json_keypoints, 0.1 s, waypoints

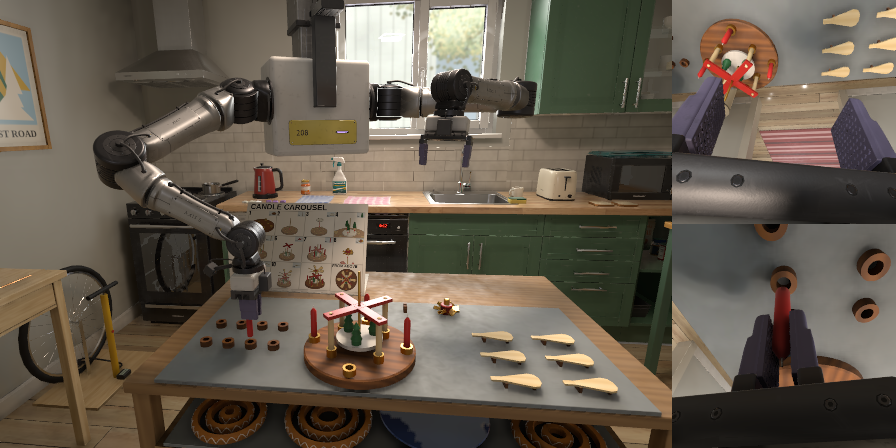R 373 -272 960, 1 0 -100, -90 44 -1, 13. L 405 204 1287, 5 -10 -99, 70 71 -3, 90. Base. Camera 1216 -350 1360, -92 31 -23, 33 95 -1
{"right": {"points": [372.5, -271.7, 1079.6, 387.9, -279.3, 959.7, 358.3, -264.8, 959.6]}, "left": {"points": [399.2, 215.3, 1406.3, 444.0, 242.8, 1285.2, 366.9, 164.5, 1288.9]}, "base": [0.0, 0.0, 0.000]}

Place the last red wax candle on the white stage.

{"right": {"points": [390.3, -260.1, 1114.6, 402.6, -265.2, 994.6, 378.2, -253.6, 994.7]}, "left": {"points": [399.4, 215.7, 1405.9, 444.8, 241.7, 1284.7, 366.6, 164.4, 1288.7]}, "base": [0.1, 0.0, 0.000]}
